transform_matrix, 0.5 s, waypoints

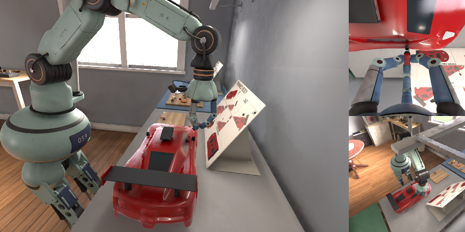R 581 -131 187, 0 0 -100, 51 86 0, 9, tips 0 -12 145, 12 7 145, -10 6 144. Base. Camera 559 -661 432, -10 92 -38, 99 13 4
matrix: -0.860 0.510 0.004 0.581 0.510 0.860 -0.003 -0.131 -0.005 0.000 -1.000 0.187; gripper: 0.009; thumb: 0.000 -0.012 0.145; index: 0.012 0.007 0.145; middle: -0.010 0.006 0.144
base: 0.000 0.000 0.000

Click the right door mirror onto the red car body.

matrix: -0.865 0.503 0.006 0.581 0.503 0.865 -0.005 -0.131 -0.008 -0.001 -1.000 0.175; gripper: 0.013; thumb: 0.000 0.009 0.131; index: -0.014 -0.010 0.125; middle: 0.015 -0.008 0.125
